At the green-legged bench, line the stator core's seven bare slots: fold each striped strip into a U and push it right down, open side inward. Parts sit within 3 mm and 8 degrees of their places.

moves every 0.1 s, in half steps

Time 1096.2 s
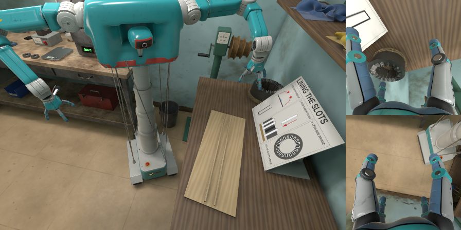C545 R345674420495597523567520429126t500427623i572500623m500572623r428500623e312564434 L616632456519597514403520489126t500573624i596500608m500427623r404500608e598553515

L437500463499522502500
L461498478
L485498493
L497498500500500500500
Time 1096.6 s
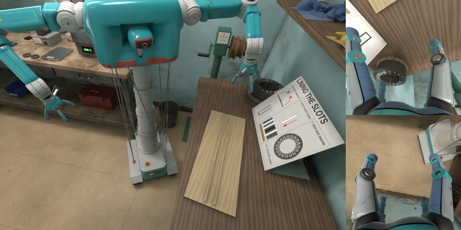C545 R345674420495597523567521429126t500427623i572500623m500572623r428500623e312564434 L607632450519597512402520498126t500573624i596500608m500427623r404500608e599556512

hold
hold
hold
L502498501
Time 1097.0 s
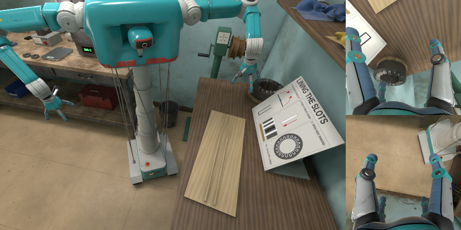C545 R345674420495597523567521429126t500427623i572500623m500572623r428500623e312564434 L607632450520597512402520499126t500573624i596500608m500427623r404500608e599556512

hold
L502498501
hold
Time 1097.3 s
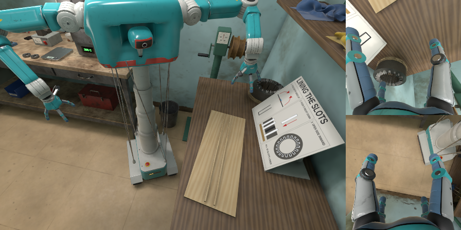C545 R345674420495597523567521429126t500427623i572500623m500572623r428500623e312564434 L607632450520597512402520499126t500573624i596500608m500427623r404500608e599556512

hold
hold
hold
hold
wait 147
done
